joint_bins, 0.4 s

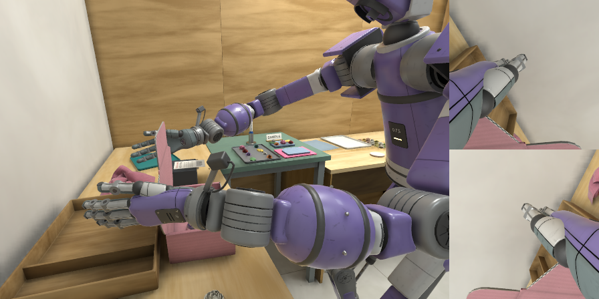R joints 85 44 -76 75 42 12 139, 691 -116 217, 31 93 18, 92 -24 -32, 29, tips 55 104 74, 27 143 97, 4 153 102, -18 145 97. L joints 57 15 -6 74 81 -38 50, 697 123 217, 33 -93 18, -91 -26 32, 30, tips 55 -104 75, 27 -143 97, 4 -154 102, -18 -145 97. Torso joints 432. Base. Camera 598 545 387, -13 -94 -30, -99 15 -4

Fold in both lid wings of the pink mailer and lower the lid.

145 100 110 89 125 137 141 77 128 128 128 128 128 128 128 128 128 128 128 128 148 120 116 97 138 138 113 80 128 128 128 128 128 128 128 128 128 128 128 128 128 128 128 128
